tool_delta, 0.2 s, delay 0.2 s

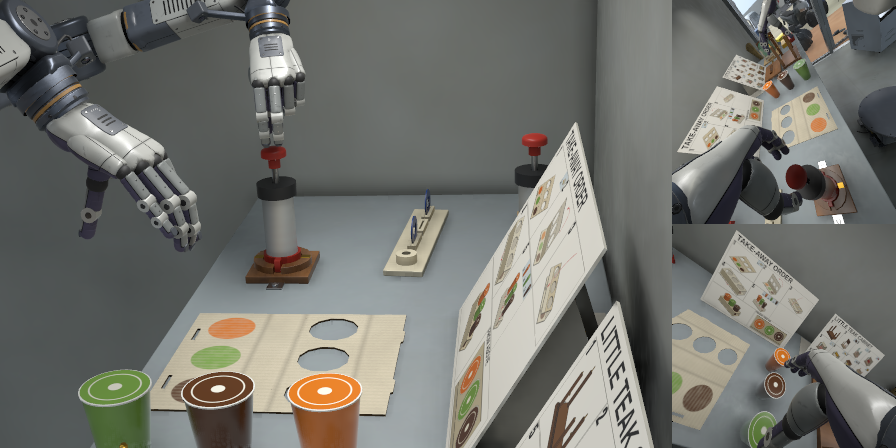R -227 363 999, 0 100 0, 96 0 -28, 96, tips 15 -12 123, 21 106 124, 4 106 125, -13 107 122, -28 104 102. L -122 393 1470, 1 100 0, -12 0 99, 54, tips 15 -12 124, 24 -81 125, 6 -81 125, -10 -40 60, -22 -40 54. Base. Camera 614, -2 35 94, 100 7 0

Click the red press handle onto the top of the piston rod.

R500500501 L546474447500500500500t501500500i500499500m500500500r500500505l500500503 B500500500
